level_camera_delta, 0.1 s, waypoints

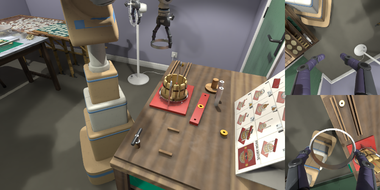R 112 360 980, -1 100 0, 65 1 -76, 117, tips 0 -67 147, 0 67 148. L -49 345 1375, 0 100 1, -53 -1 85, 41, tips 0 29 145, 0 -28 146. Base. Camera 1394, 0 61 79, 100 0 0

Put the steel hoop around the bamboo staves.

R500508442500500499486t500522503i500467503 L500500500500501500499t500500500i500500500 B500500500
